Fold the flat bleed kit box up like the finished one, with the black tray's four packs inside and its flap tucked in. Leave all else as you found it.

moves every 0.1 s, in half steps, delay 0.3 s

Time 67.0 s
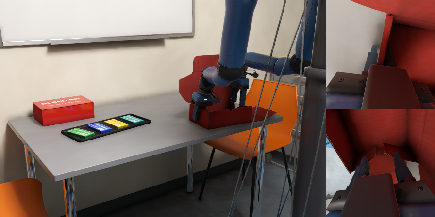C515 R595609678500600501455499589055e645548616 L541622655478596516589513544018e562546569

L485512494507500507500
L483522496
L490526498
L491532497
L493536497
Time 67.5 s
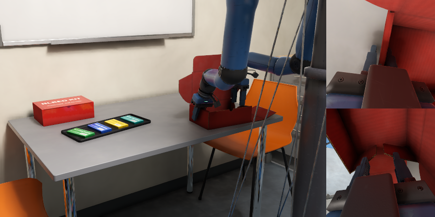C515 R595609678499600501455499589055e645548616 L540622655477593528589509545025e563548562

L491538497
R503514504498502498500 L491538497
R515480506498506498500
R530446512500512500495 L491532497498500502493
R536446523505522503500 L505522503503498491500
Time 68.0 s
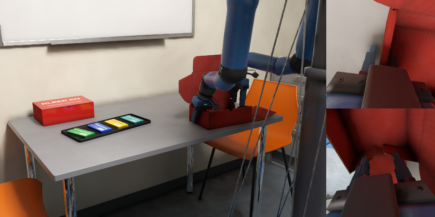C515 R595609678499600501455499589054e645548616 L540625655476593528589509544024e562547563

R542470526505532505489 L515514508503498479500
R547488529505536505500 L511512508504498485500
R549494529505536505489 L503510508
R549496527505536505500
R549496527505536505496
